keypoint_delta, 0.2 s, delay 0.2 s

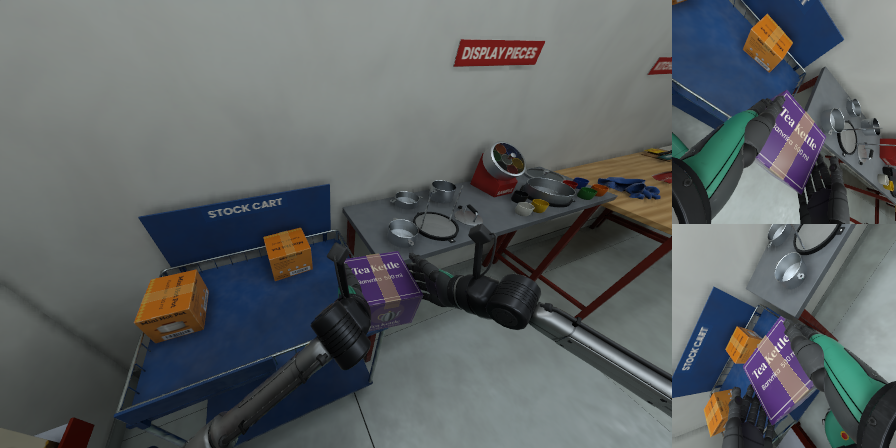R 124 406 324, -91 34 24, 40 57 72, 30, tips 55 104 74, 27 144 97, 5 153 103, -18 145 97, -40 124 83. L 95 405 311, 79 34 51, 60 -58 -55, 30, tips 56 -104 75, 26 -143 97, 4 -154 102, -18 -144 98, -40 -122 86. Base. Head 0 36. Camera 1427, 0 61 79, 100 0 0

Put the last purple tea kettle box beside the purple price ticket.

R495500500500499496494495491t501500500i500497501m500499499r500497503l500499501 L503500501495502504515485489t500500500i502506506m500503503r502503504l500500501 B500500500
